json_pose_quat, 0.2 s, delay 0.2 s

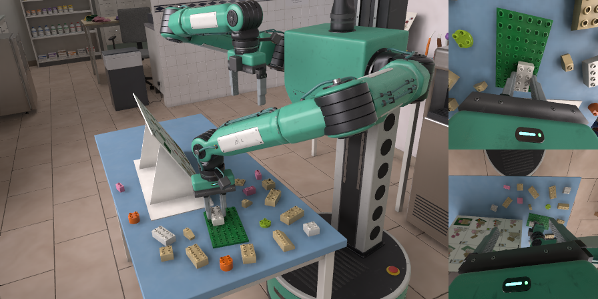R 425 -1 325, 0 0 -100, 0 100 0, 110. L 582 43 30, -1 1 -100, 92 -38 -1, 30. Base. Camera 1025 807 645, -48 -76 -43, -83 56 -6
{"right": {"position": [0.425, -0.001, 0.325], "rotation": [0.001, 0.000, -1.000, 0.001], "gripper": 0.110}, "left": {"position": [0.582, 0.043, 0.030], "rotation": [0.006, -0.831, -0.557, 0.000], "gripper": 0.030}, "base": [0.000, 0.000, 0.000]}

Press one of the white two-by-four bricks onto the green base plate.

{"right": {"position": [0.424, -0.001, 0.325]}, "left": {"position": [0.582, 0.042, 0.017], "rotation": [0.006, -0.831, -0.556, 0.001], "gripper": 0.021}}
